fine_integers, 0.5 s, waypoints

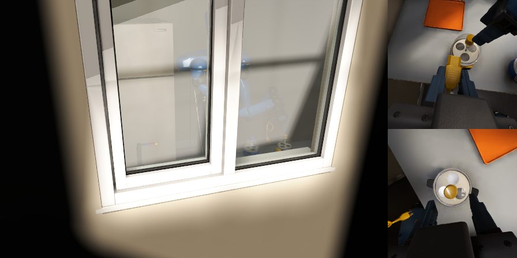R 619 166 189, 16 26 -95, 85 -53 0, 57. L 502 266 232, 68 -15 -72, -28 -96 -7, 26. Base. Camera 2075 -1555 1094, -77 50 -39, 54 84 0
61949,16600,18851,-25909,-14325,-4112,5677,50157,26596,23181,28309,-4515,11658,2584,0,0,0

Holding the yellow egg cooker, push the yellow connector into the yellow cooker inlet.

62046,17114,17814,-25909,-14325,-4113,5677,50707,26534,21667,28310,-4512,11645,0,-2,29,2
